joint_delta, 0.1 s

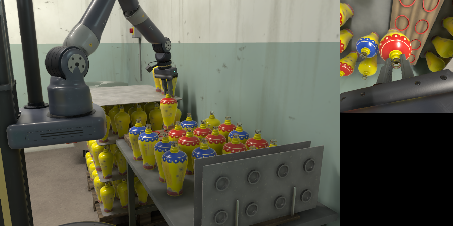R joints -28 43 85 0 41 1, 516 242 273, 16 8 -98, -46 89 0, 21. Torso joints 472. Base. Camera 25 -1059 504, 35 91 -23, 93 -36 -1

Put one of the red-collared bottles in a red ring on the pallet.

R477560396506541495479 B500500500
